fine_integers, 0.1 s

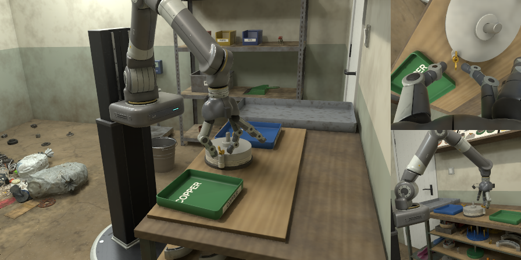R 588 -112 97, 3 6 -100, 46 88 6, 32, tips 0 -33 176, 30 125 157, 0 22 178, -30 125 157. Base. Camera 1228 -912 523, -65 68 -33, 74 67 -5
58797,-11176,9701,7495,30378,942,3199,0,-3282,17591,3034,12486,15664,0,2247,17821,-3034,12486,15664,0,0,0

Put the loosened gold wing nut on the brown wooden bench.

58783,-11195,9651,7454,30297,1048,559,0,-2059,17388,3034,12138,15963,0,1340,17459,-3034,12137,15963,10,0,2
